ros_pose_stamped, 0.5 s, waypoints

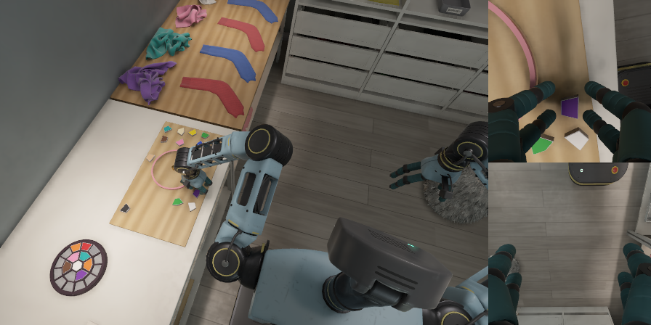R 412 -213 1091, 0 0 -100, 0 100 0, 112, tips 19 -66 131, 19 66 131, -19 66 131, -19 -66 131. L 343 455 826, 10 -2 -99, -18 -98 0, 31, tips 19 24 131, 19 -23 131, -19 -24 131, -19 24 131. Base. Camera -54 178 1791, 49 12 -86, 28 -96 2
right_pose: {position: {x: 0.4118, y: -0.2128, z: 1.0906}, orientation: {x: 0.000, y: -1.000, z: 0.000, w: 0.001}}
right_gripper: {position: 0.1117}
right_thumb: {thumb_x: 0.0186, thumb_y: -0.0658, thumb_z: 0.1312}
right_index: {index_x: 0.0186, index_y: 0.0657, index_z: 0.1312}
right_middle: {middle_x: -0.0186, middle_y: 0.0657, middle_z: 0.1312}
right_ring: {ring_x: -0.0186, ring_y: -0.0657, ring_z: 0.1312}
left_pose: {position: {x: 0.3433, y: 0.4554, z: 0.8262}, orientation: {x: 0.995, y: -0.090, z: 0.052, w: 0.004}}
left_gripper: {position: 0.0305}
left_thumb: {thumb_x: 0.0186, thumb_y: 0.0235, thumb_z: 0.1314}
left_index: {index_x: 0.0186, index_y: -0.0232, index_z: 0.1308}
left_middle: {middle_x: -0.0186, middle_y: -0.0237, middle_z: 0.1310}
left_ring: {ring_x: -0.0186, ring_y: 0.0236, ring_z: 0.1309}
base: {forward: 0.0000, left: 0.0000, turn_left: 0.000}

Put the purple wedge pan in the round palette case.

right_pose: {position: {x: 0.4119, y: -0.2128, z: 1.0905}, orientation: {x: 0.000, y: -1.000, z: 0.000, w: 0.001}}
left_pose: {position: {x: 0.3421, y: 0.4560, z: 0.8125}, orientation: {x: 0.995, y: -0.090, z: 0.052, w: 0.004}}
left_gripper: {position: 0.0214}
left_thumb: {thumb_x: 0.0186, thumb_y: 0.0175, thumb_z: 0.1314}
left_index: {index_x: 0.0186, index_y: -0.0192, index_z: 0.1308}
left_middle: {middle_x: -0.0186, middle_y: -0.0187, middle_z: 0.1310}
left_ring: {ring_x: -0.0186, ring_y: 0.0186, ring_z: 0.1309}
